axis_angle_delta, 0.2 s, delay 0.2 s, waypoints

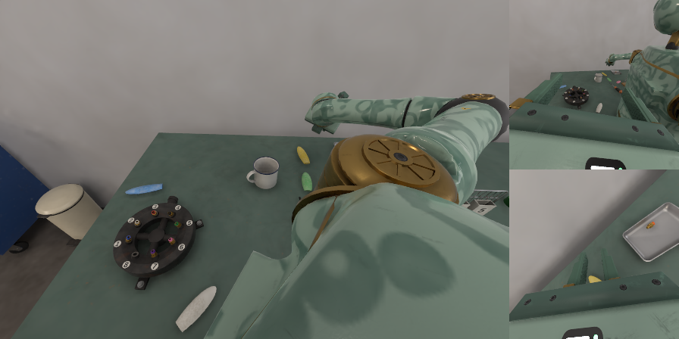R 204 -778 119, 11 -73 -68, -98 5 -21, 25. L 314 241 408, 10 -99 -7, -99 -10 -12, 110. Base. Head -61 44. Camera 106 -72 527, 35 -63 -69, -87 -48 0

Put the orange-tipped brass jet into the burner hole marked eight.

right position: -9.4 -4.0 -1.9; rotation: 0.33 0.45 0.83 17.3
left position: 0.0 0.0 0.0; rotation: 0.29 -0.25 0.92 0.2
base: 0.0 0.0 0.0
head: 0.6 -0.1
